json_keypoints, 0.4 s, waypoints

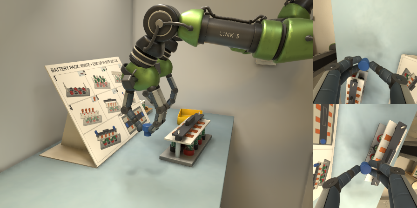R 654 -49 146, -18 -2 -98, -98 -11 18, 18, tips 0 -19 145, 12 17 146, -12 16 147. L 676 165 146, -17 5 -98, 95 -26 -18, 18, tips 0 18 145, 12 -16 146, -12 -17 146. Base. Camera 607 733 348, 8 -96 -25, -99 -9 4
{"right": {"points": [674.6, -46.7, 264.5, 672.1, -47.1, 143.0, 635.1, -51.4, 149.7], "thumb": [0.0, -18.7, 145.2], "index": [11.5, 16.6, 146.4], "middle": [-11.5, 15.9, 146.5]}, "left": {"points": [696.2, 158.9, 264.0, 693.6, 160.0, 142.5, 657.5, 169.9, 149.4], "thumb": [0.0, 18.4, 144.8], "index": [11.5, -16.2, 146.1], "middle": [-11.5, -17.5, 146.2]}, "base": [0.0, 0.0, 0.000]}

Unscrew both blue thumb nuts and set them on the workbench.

{"right": {"points": [671.6, -44.7, 266.3, 661.4, -46.0, 146.2, 639.3, -48.5, 150.2], "thumb": [0.0, -12.2, 143.0], "index": [11.5, 11.4, 144.6], "middle": [-11.5, 10.8, 144.7]}, "left": {"points": [692.9, 161.1, 265.2, 683.2, 164.0, 145.1, 661.5, 170.0, 149.2], "thumb": [0.0, 12.1, 142.8], "index": [11.5, -12.4, 145.2], "middle": [-11.5, -12.5, 145.2]}, "base": [48.5, -12.3, 0.117]}
